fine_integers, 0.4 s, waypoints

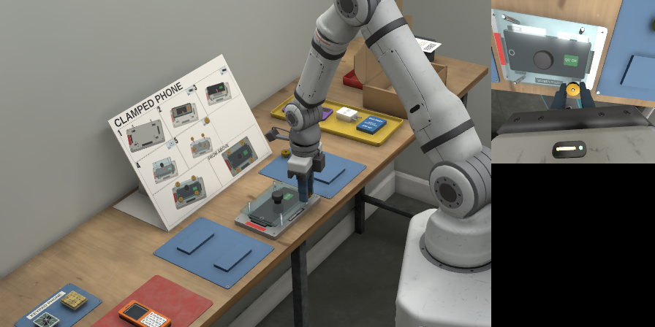R 432 -256 44, 0 0 -100, -17 -99 0, 24. Base. Camera 68 1346 1175, 26 -81 -53, -96 -26 -7
43164,-25599,4441,-31287,2703,-27,2434,0,0,0

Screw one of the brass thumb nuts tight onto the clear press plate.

43208,-25694,4520,-31284,2735,-28,3833,13,0,0
